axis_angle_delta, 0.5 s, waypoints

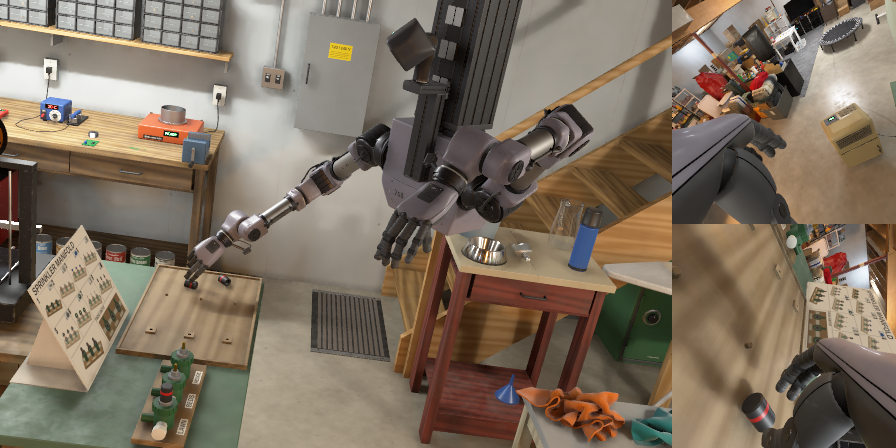R 360 -618 58, 28 -45 -85, 85 52 0, 40, tips 15 19 125, 23 74 125, 5 75 125, -11 40 66, -27 38 60. L 592 425 634, 0 0 -100, -100 0 0, 96, tips 15 12 123, 26 -105 124, 5 -106 125, -16 -106 122, -40 -102 103. Base. Camera 1572 1239 1148, -65 -67 -36, -75 64 16

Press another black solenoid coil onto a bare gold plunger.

right position: 0.1 0.2 -1.8; rotation: -0.39 -0.56 -0.73 0.1; gripper: 3.9; thumb: -0.1 0.0 -0.1; index: 0.0 0.0 0.0; middle: 0.0 0.0 0.0; ring: 0.0 0.0 0.0; little: 0.0 0.0 0.0
left position: 0.0 0.0 -0.1
base: 0.0 0.0 0.0
